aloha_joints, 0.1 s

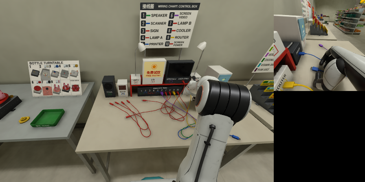R joints 25 25 99 -73 45 126, 657 -410 21, 49 -16 -86, -32 -95 0, 15, tips 24 41 154, 24 93 157, 9 62 105, -14 57 94, -30 55 84. Torso joints 341. Base. Head -3 37. Camera 28 151 622, 80 -4 -60, -5 -100 0
[0.444, 0.445, 1.720, -1.269, 0.782, 2.199, 0.11, 0.024, 0.041, 0.154, 0.024, 0.093, 0.157, 0.009, 0.062, 0.105, -0.014, 0.057, 0.094, -0.030, 0.055, 0.084, 0.341, 0.000, 0.000, 0.000, -0.051, 0.644]

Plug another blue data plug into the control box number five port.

[0.451, 0.455, 1.712, -1.267, 0.764, 2.194, 0.11, 0.024, 0.041, 0.154, 0.024, 0.093, 0.157, 0.009, 0.061, 0.105, -0.014, 0.057, 0.093, -0.030, 0.055, 0.084, 0.341, 0.000, 0.000, 0.000, -0.051, 0.644]
